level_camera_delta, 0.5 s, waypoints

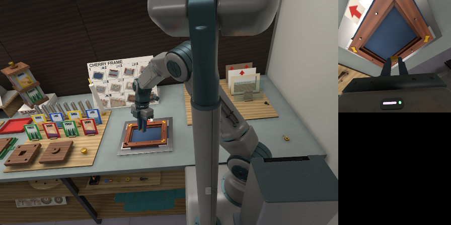R -222 682 733, -18 96 -23, 77 -1 -64, 19. Base. Camera 768, -8 63 77, 99 13 0

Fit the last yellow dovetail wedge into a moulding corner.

R411522460500511501481
